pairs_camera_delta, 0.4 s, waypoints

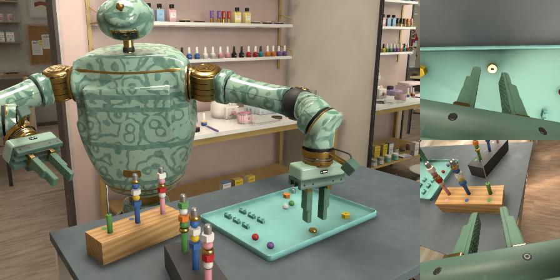R -316 77 851, 74 58 -34, -53 19 -83, 30. L 229 164 883, 2 97 24, -93 10 -35, 29. Base. Camera 410, -1 -97 -23

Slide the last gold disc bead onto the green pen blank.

R: position x=+0 y=+0 z=+0 | L: position x=-2 y=+26 z=+5 | base forward=+0 left=+0 turn_left=+0.0
